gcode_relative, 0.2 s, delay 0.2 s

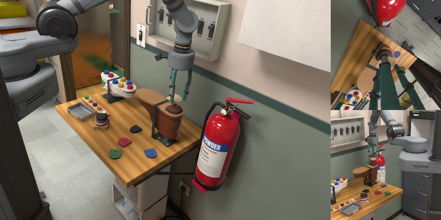R 447 -395 252, 1 0 -100, -72 -70 -1, 55. Base. Camera -400 -536 729, 82 17 -54, 26 -96 9

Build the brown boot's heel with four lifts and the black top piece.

G91 G1 X0.0 Y0.0 Z0.0 A0.0 B0.0 C0.0 S15.5
